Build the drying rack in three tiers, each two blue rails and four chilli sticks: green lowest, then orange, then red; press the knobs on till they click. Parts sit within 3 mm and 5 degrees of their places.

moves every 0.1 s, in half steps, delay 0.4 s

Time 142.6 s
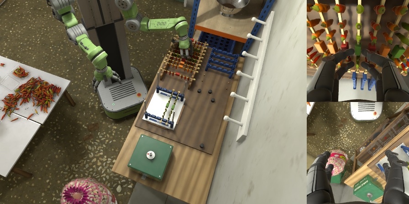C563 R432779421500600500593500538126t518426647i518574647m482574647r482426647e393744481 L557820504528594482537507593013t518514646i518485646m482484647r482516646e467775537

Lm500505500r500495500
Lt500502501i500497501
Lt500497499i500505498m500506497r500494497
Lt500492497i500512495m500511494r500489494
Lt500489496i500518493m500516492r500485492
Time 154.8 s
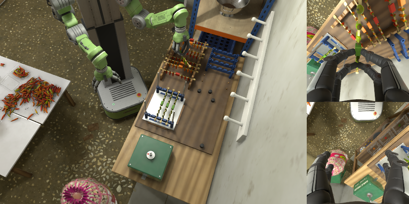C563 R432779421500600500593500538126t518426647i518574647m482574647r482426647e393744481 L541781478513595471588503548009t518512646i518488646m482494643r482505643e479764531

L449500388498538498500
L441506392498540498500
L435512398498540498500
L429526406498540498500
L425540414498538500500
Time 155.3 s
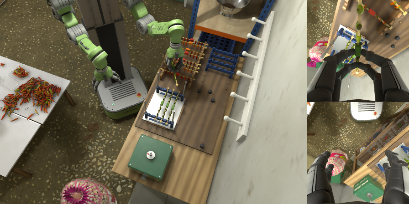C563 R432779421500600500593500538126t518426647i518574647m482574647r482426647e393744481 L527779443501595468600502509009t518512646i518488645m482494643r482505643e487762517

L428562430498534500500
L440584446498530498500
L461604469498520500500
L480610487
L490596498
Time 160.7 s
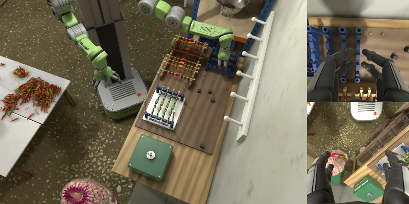C563 R432779421500600500593500538126t518426647i518574647m482574647r482426647e393744481 L613811477519598492463500407017t518517647i518483647m482484646r482516646e529744512

L498546502
L498542502
L498530502
L498514500
hold
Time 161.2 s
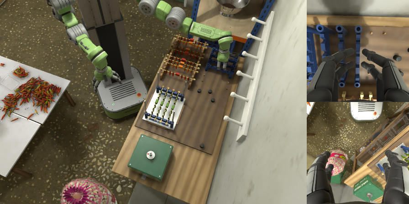C563 R432779421500600500593500538126t518426647i518574647m482574647r482426647e393744481 L613818477519598492463500407017t518517647i518483647m482484646r482516646e530745511

hold
L496498502
L496498502
hold
Lt500495500i500505500m500505500r500495500
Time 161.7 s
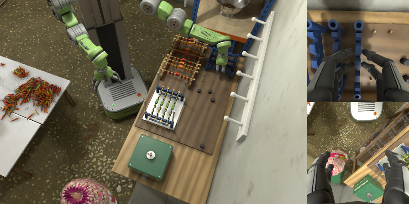C563 R432779421500600500593500538126t518426647i518574647m482574647r482426647e393744481 L613825477519598492463500407017t518517647i518483647m482484646r482516646e531745511

hold
Lt500494500i500506500m500505500r500495500
Lt500494500i500506500m500505500r500495500
Lt500495498i500507497m500506497r500494497
Lt500489494i500517491m500516492r500484492
Lt500483491i500526486m500525487r500476487
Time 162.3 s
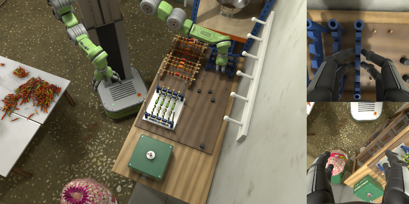C563 R432779421500600500593500538126t518426647i518574647m482574647r482426647e393744481 L613825477519598492463500407011t518513647i518486647m482486647r482514647e531746511

Lt500482491i500526486m500525487r500475487
L498482502
L496458502
L488430494
L475408479
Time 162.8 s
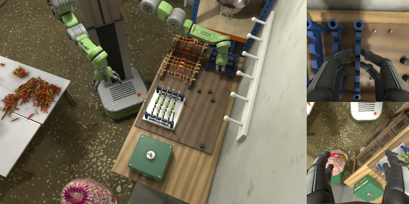C563 R432779421500600500593500538126t518426647i518574647m482574647r482426647e393744481 L613825477519598492463500407006t518511646i518489646m482489646r482511646e531746511

L457402461
L442408446
L430420436
L422428430
L418436428
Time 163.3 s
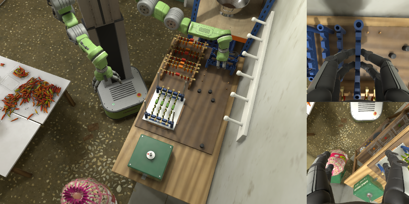C563 R432779421500600500593500538126t518426647i518574647m482574647r482426647e393744481 L609809474520598492463500407006t518511646i518489646m482489646r482511646e527745511

L416442425
L414448425
L412450425
L412450423
L410454425
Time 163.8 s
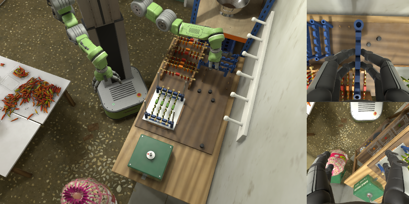C563 R432779421500600500593500538126t518426647i518574647m482574647r482426647e393744481 L590790456520598492463500407006t518511646i518489646m482489646r482511646e516743506

L408456425
L408458425
L408460427
L408464427
L408468427
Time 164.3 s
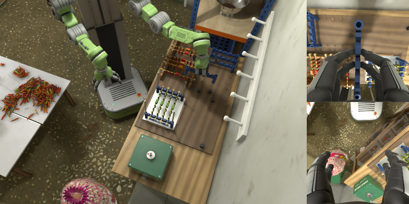C563 R432779421500600500593500538126t518426647i518574647m482574647r482426647e393744481 L568778438520598492463500407006t518511646i518489646m482489646r482511646e507739498

L406472427
L406476425
L406478423
L406484425
L408488427
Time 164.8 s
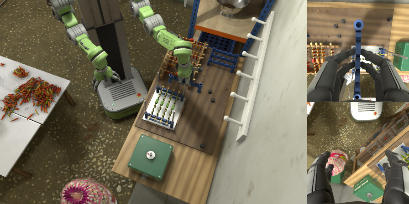C563 R432779421500600500593500538126t518426647i518574647m482574647r482426647e393744481 L541767415520598493463501407006t518511646i518489646m482489646r482511646e498733487

L422492440
L443496456
L467498475
hold
L500500502
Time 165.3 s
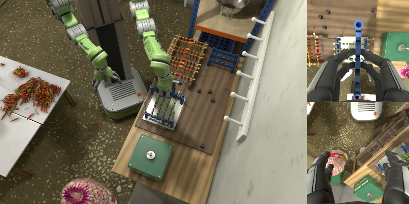C563 R432779421500600500593500538126t518426647i518574647m482574647r482426647e393744481 L516763394520598493463501407006t518511646i518489646m482489646r482511646e488725472

hold
hold
hold
L494502492
L490506484
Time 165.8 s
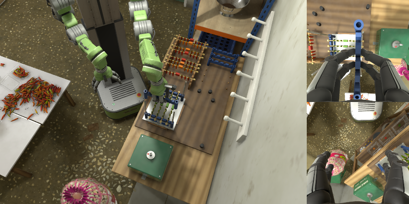C563 R432779421500600500593500538126t518426647i518574647m482574647r482426647e392744481 L509764389519598493463500407006t518511646i518489646m482489646r482511646e485723468

L492508484
L494510492
L496512498
L500510502
L500506504
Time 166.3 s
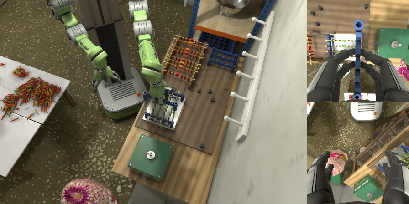C563 R432779421500600500593500538126t518426647i518574647m482574647r482426647e392744481 L508765387519598493463501407006t518511646i518489646m482489646r482511646e484722466

L500502504
hold
hold
L500520502
L500546504
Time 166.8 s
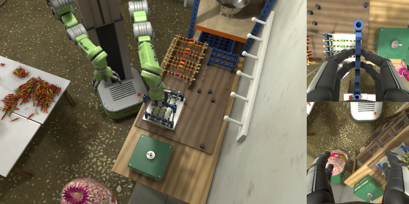C563 R432779421500600500593500538126t518426647i518574647m482574647r482426647e392744481 L508768386519598493463500407006t518511646i518489646m482489646r482511646e484723465

L500572504
L500588504
L500594504
L500590504
L500576502
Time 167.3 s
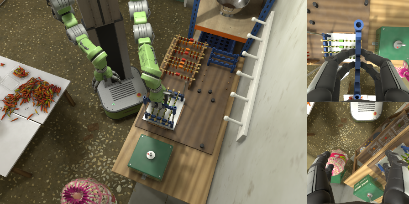C563 R432779421500600500593500538126t518426647i518574647m482574647r482426647e392744481 L508775386519598493463500407006t518511646i518489646m482489646r482511646e484726465

L500556502
L498534504
L498522504
L500518502
L500516502
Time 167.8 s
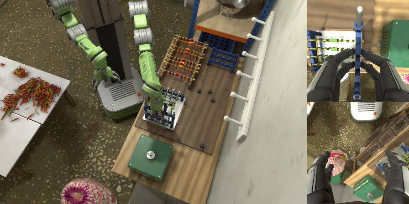C563 R432779421500600500593500538126t518426647i518574647m482574647r482426647e392744481 L508798386519598493463501407006t518511646i518489646m482489646r482511646e484736467

L500510504
hold
hold
hold
hold
